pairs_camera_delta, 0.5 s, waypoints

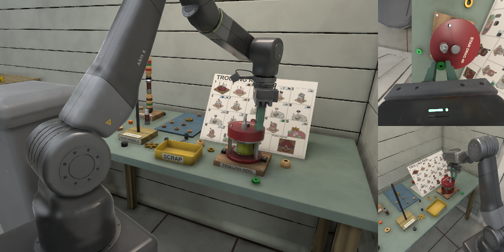R 222 -5 822, -2 94 33, 15 -32 93, 23. Base. Camera 417, 2 -94 -33

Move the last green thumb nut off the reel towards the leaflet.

position x=+0 y=+1 z=-1 rotation rx=+0.9 ry=-37.7 rz=-13.5 grip=-23
